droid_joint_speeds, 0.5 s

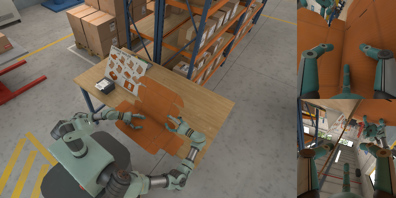R joints 47 33 -25 69 -82 95 0, 579 -155 937, 7 100 -4, -97 7 22, 73, tips 0 -44 146, 39 23 146, -39 22 146. L joints 26 36 -41 122 -145 46 -132, 496 27 835, 55 -78 -30, -79 -37 -48, 74, tips 0 45 147, 39 -23 147, -39 -23 147. Torso joints 266. Base. Camera -48 -450 1952, 51 39 -76, 62 -78 1

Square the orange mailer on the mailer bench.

[0.03, -0.10, 0.05, -0.17, 0.03, -0.24, 0.61, 0.48, 0.000, -0.001, 0.002, 0.000, 0.000, 0.000, 0.000, 0.000, 0.000, 0.00, 0.00, 0.00, 0.00, 0.00, 0.00, 0.00, 0.42, 0.000, 0.000, 0.000, 0.000, 0.000, 0.000, 0.000, 0.000, 0.000, 0.000, 0.000, 0.000, 0.000]
